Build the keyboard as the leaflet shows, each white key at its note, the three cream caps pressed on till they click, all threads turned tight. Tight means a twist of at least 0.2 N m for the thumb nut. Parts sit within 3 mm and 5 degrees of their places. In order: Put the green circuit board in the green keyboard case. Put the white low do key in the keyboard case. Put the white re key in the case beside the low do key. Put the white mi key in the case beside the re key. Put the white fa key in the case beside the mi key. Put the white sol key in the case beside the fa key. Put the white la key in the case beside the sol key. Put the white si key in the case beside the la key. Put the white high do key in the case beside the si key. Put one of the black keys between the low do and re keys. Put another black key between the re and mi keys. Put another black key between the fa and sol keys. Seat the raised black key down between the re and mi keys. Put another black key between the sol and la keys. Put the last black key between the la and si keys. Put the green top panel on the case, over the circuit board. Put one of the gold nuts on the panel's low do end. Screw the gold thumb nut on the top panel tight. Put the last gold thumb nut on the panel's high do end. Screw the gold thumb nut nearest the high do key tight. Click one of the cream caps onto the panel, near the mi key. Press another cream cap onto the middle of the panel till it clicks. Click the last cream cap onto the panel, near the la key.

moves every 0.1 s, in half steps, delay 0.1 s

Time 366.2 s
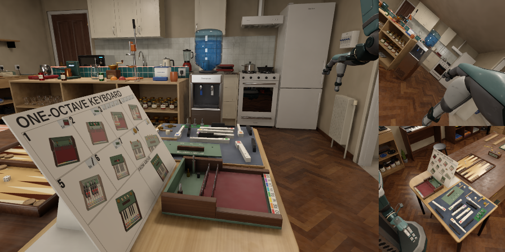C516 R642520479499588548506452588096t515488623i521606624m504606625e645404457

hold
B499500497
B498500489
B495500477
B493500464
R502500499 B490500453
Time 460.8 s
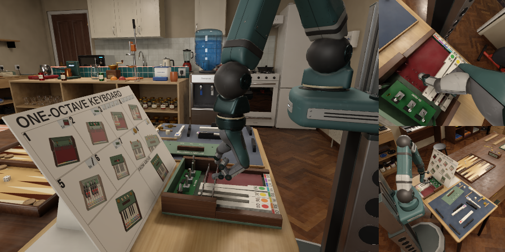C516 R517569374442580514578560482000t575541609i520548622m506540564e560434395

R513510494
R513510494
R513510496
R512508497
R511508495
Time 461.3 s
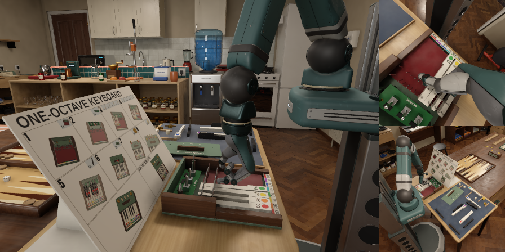C516 R520572373441580514578560482000t575541609i520548622m506540564e560435393

R513510494
R513510496
R512506499500502500500
R514492513500506500500
R515478531500512500500
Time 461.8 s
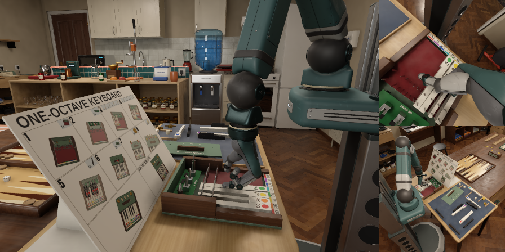C516 R523574372442580514578560481000t575541609i520548622m506540564e561435391

R507470560500522500500
R495470585500532500500
R477480600500542500500
R462490607500548500500
R454498609500552500500
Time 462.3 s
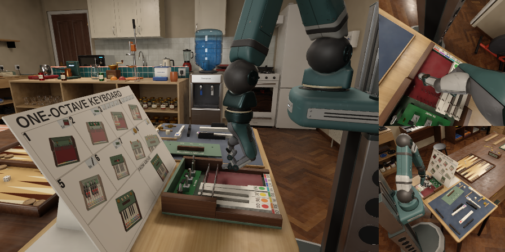C516 R523568389446580527571560464000t575541609i520548622m506540564e562429402

R452500609500552500500
R452500609500552500500
R452500608500552500500
R449500606500550500500
R447500605500548500500
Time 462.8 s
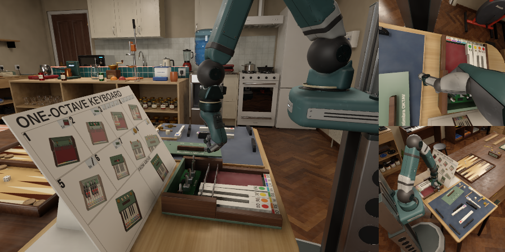C516 R512567418464580548548560436000t575541609i520548622m506540564e554430418

R439500605500544500500
R434500604500540500500
R429500602500536500500
R427500602500534500500
R427500600500534500500
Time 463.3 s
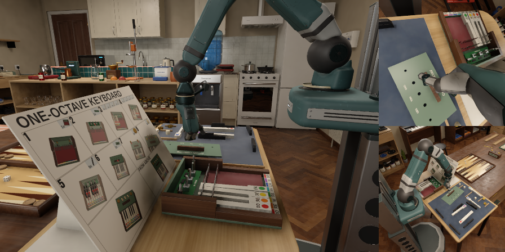C516 R497567446485580558521560423000t575541609i520548622m506540564e547436433

R427500600501534502500
R427500600501534502500
R427500600501534502500
R426500598501532502500
R423500595501532502500
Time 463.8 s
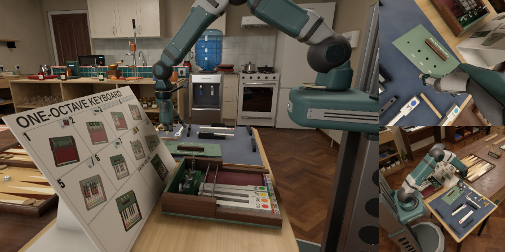C516 R479567472504580560496560420000t575541609i520548622m506540564e538449447

R417500588501526502500
R415502581501522502500
R425508565501516502500
R443514548501510502500
R466516526501504502500
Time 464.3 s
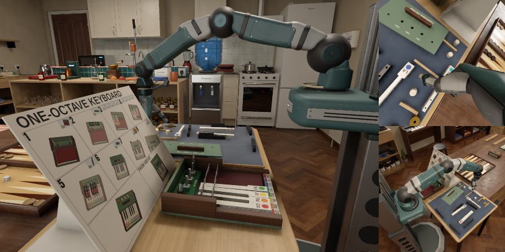C516 R460568494517580558478560423000t575541609i520548622m506540564e530473458

R486512510
R496506501
hold
R500502500
hold
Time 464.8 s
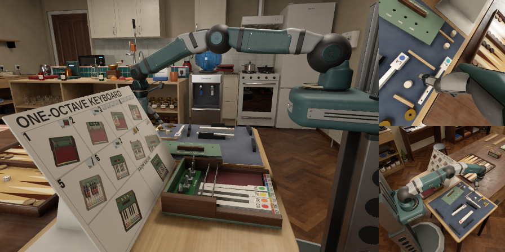C516 R455570497518580557476560424000t575541609i520548622m506540564e528483460

Rt485514501i500499499
Rt484517500
Rt487516499
Rt493511496
Rt496507496
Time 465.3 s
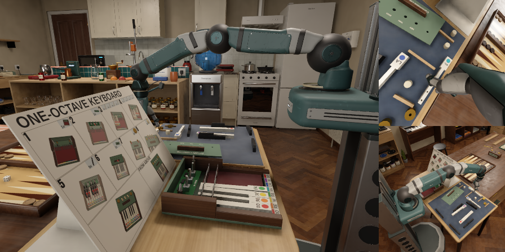C516 R455571497518580558476560424000t560556610i520547621m506540564e528483460

hold
Rt498502499
hold
hold
Rt499500501
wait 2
R500508500t500498501
R500518500
